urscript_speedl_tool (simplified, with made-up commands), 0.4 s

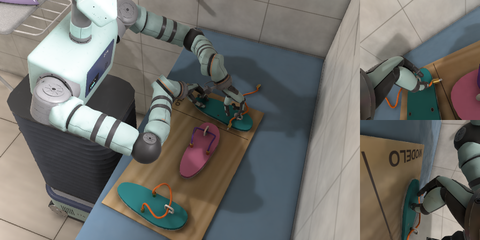R 123 1042 931, 72 64 -28, 36 0 93, 12, tips 12 21 104, 12 56 105, 6 36 61. L 215 1003 840, -4 97 -23, -98 1 22, 8, tips 12 -25 105, 13 -54 106, 6 -36 63. Base. Camera 1874, 2 78 63, 100 -3 0

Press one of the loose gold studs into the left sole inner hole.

right: speedl(in_tool([0.000, 0.000, 0.000, 0.00, 0.00, 0.00]), a=5)
right: rq_move(210)
right: set_thumb([0.000, 0.000, 0.000])
right: set_index([0.000, 0.000, 0.000])
right: set_middle([0.000, 0.000, 0.000])
left: speedl(in_tool([-0.001, 0.004, 0.062, -0.03, -0.14, 0.08]), a=5)
left: rq_move(230)
left: set_thumb([0.000, 0.000, 0.000])
left: set_index([0.000, 0.000, 0.000])
left: set_middle([0.000, 0.000, 0.000])
set_base([0.000, 0.000, 0.000])
